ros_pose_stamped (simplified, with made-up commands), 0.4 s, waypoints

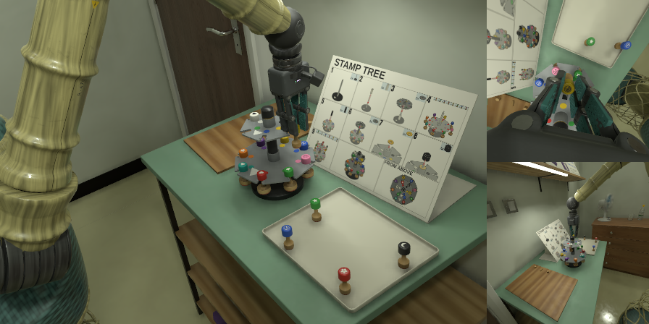R 700 -260 215, 0 0 -100, -100 9 0, 20. Base. Camera -14 -983 779, 51 67 -54, 73 -67 -15
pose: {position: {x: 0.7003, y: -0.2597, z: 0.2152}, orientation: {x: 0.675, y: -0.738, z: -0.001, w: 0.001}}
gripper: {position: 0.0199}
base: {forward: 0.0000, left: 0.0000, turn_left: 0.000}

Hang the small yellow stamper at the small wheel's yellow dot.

pose: {position: {x: 0.7000, y: -0.2573, z: 0.2154}, orientation: {x: 0.675, y: -0.738, z: -0.001, w: 0.000}}
gripper: {position: 0.0001}
base: {forward: 0.0000, left: 0.0001, turn_left: 0.000}
